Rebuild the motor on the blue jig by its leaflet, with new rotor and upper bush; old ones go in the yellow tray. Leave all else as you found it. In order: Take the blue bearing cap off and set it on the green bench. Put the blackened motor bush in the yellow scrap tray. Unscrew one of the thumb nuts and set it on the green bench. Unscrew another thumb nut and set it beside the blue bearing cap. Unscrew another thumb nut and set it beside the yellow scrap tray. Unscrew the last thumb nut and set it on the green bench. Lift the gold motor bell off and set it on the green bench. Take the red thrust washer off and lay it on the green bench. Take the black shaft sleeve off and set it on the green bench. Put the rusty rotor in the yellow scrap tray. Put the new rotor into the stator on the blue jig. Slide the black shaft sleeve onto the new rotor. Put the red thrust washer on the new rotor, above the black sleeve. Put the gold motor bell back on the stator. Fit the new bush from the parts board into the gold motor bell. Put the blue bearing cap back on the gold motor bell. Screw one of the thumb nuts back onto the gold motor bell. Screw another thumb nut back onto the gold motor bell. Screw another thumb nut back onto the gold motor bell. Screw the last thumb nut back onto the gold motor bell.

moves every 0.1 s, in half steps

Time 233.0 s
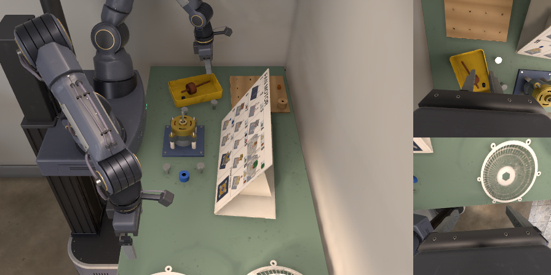C547 R456710371500600500500500400110e415614426 L503736564513599499499499400030e445618580

L604528570500498490500
L615528554502500490500
L621526537502500490500
L626526522500500490500
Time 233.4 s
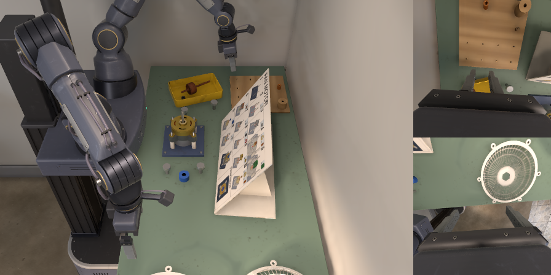C547 R456710371500600500500500400110e415614426 L528742575519598500499500400030e460628583

L629524510500500490500
L633522501500500492500
L628522494499500494500
L624524491499500494500
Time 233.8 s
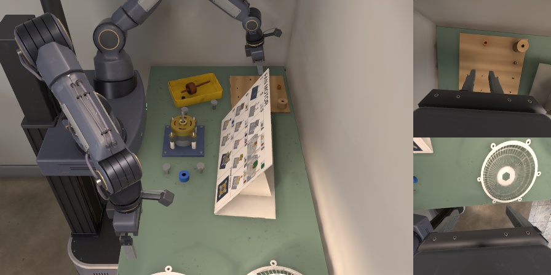C547 R456710371500600500500500400110e415614426 L556748576523597500499500400030e477643582

L616528491
L589542492499500496500
L557554491499500496500
L528548494
